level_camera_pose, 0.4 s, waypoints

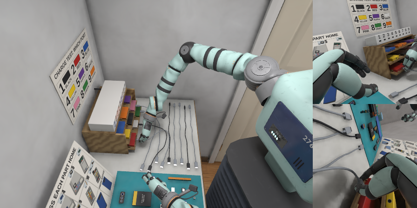R -78 830 568, -47 88 -4, -5 -7 -100, 2, tips 13 29 104, 13 48 105, 5 38 53. L -8 733 328, -16 69 70, 84 47 -26, 26, tips 13 -20 104, 18 -58 105, 4 -58 105. Base. Camera 875, 0 71 70, 100 0 0
R481708392453588496495493400002t500500500i500500500m500500500 L498683332484569570584547474026t500500500i500500500m500500500 B500500500

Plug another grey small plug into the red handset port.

R480707392455589497491492401000t501510497i501491496m500499501
